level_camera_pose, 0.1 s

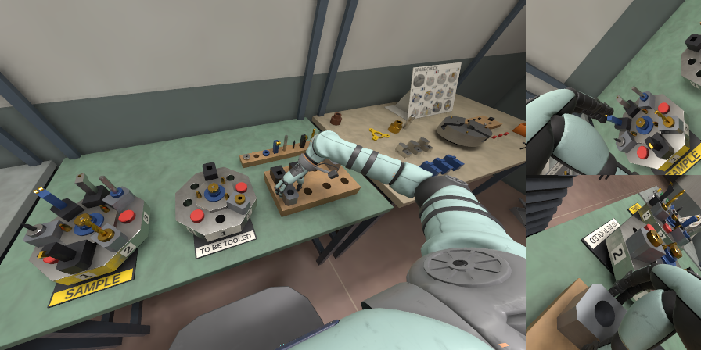R 105 501 379, 0 100 0, -95 0 -33, 56, tips 13 5 105, 20 73 105, 5 74 105. L -391 158 42, 0 100 0, 33 0 -95, 81, tips 13 10 103, 18 -89 104, 3 -90 105. Base. Head -19 44. Camera 1433, 2 74 67, 100 -2 0
R526625345500600500405500467056t500500500i500500500m500500500 L402539261500600500533500405081t500500500i500500500m500500500 B500500500 E500500

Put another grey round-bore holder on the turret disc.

R526627345500600500405500467056
